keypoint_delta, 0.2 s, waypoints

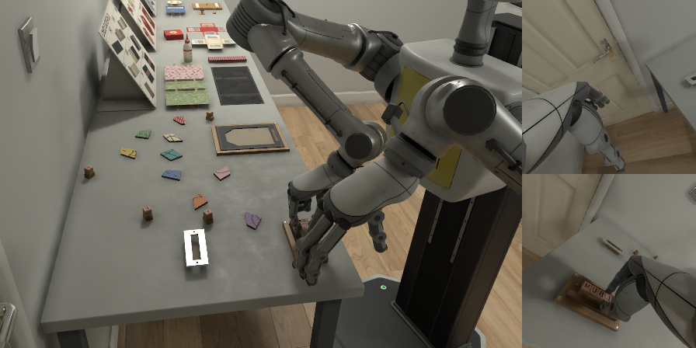R 122 662 827, -3 100 1, -99 -3 -10, 4, tips 16 36 134, 17 63 136, 7 48 68, -11 47 60. L 128 441 493, 0 100 0, 91 0 42, 104, tips 9 10 133, 25 -112 135, 6 -113 135, -11 -113 131. Base. Camera 705, 2 54 84, 100 -4 0

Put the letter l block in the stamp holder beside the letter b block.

R500500500496500499505501500t500500499i500501500r500500500 L500500500500500500500500500
